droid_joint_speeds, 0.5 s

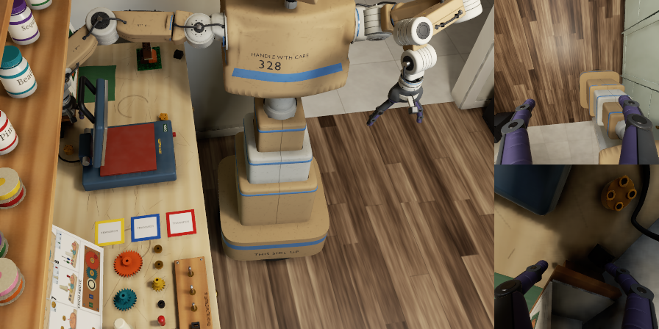R joints 52 100 -79 62 -72 5 113, 73 -771 36, -19 -15 -97, 52 -85 3, 90, tips 0 -53 146, 0 53 147. L joints 143 35 -116 108 -84 40 -114, 351 278 273, 0 0 -100, 0 -100 0, 126, tips 0 75 146, 0 -74 147. Torso joints 479. Base. Camera 1287 -251 1356, -60 6 -80, 8 100 1

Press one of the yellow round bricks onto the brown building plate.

[-0.02, 0.09, -0.05, 0.18, 0.08, 0.02, -0.16, 0.29, 0.000, 0.000, 0.000, 0.000, 0.000, 0.000, 0.00, 0.00, 0.00, 0.00, 0.00, 0.00, 0.00, 0.00, 0.000, 0.000, 0.000, 0.000, 0.000, 0.000, 0.000, 0.000, 0.000, 0.000]
